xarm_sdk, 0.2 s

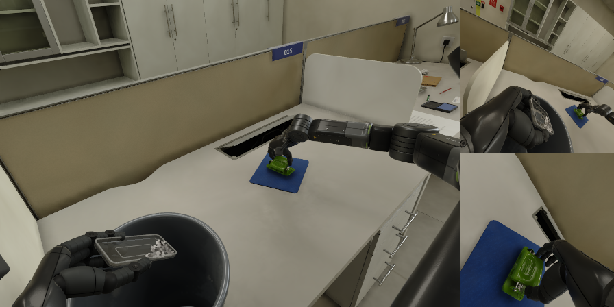R 646 -426 57, 1 -32 -95, 100 6 -1, 61, tips 15 11 125, 21 87 126, 4 86 126, -12 80 122, -28 82 109. L 369 235 337, 13 -88 -47, -98 -17 4, 46, tips 15 -16 124, 21 -83 126, 4 -72 125, -12 -72 122, -27 -74 109. Camera 87 260 633, 68 -52 -52, -64 -77 -6
right.set_servo_cartesian([646.4, -426.4, 57.4, -179.3, 18.7, 93.7])
right.set_gripper_position(540)
right.move_thumb(14.6, 10.9, 124.6)
right.move_index(21.0, 87.5, 125.5)
right.move_middle(4.5, 86.3, 125.7)
right.move_ring(-12.3, 80.3, 121.7)
right.move_little(-27.6, 81.6, 109.1)
left.set_servo_cartesian([368.6, 234.6, 336.7, 174.7, -62.1, -75.4])
left.set_gripper_position(410)
left.move_thumb(15.4, -16.4, 124.5)
left.move_index(21.3, -83.0, 125.7)
left.move_middle(4.3, -72.4, 124.6)
left.move_ring(-12.3, -72.3, 121.6)
left.move_little(-27.4, -74.3, 109.3)

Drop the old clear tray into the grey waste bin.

right.set_servo_cartesian([646.6, -425.5, 47.1, -179.6, 18.7, 93.7])
right.set_gripper_position(409)
right.move_thumb(17.2, 41.9, 118.6)
right.move_index(20.3, 64.6, 123.4)
right.move_middle(5.1, 76.6, 124.3)
right.move_ring(-12.4, 80.4, 121.6)
left.set_servo_cartesian([368.4, 234.6, 336.7, 174.7, -62.3, -75.4])
left.set_gripper_position(275)
left.move_thumb(17.0, -30.4, 122.5)
left.move_index(20.7, -70.3, 124.7)
left.move_middle(4.3, -71.9, 124.6)
left.move_ring(-12.3, -72.4, 121.6)
left.move_little(-27.3, -74.1, 109.3)
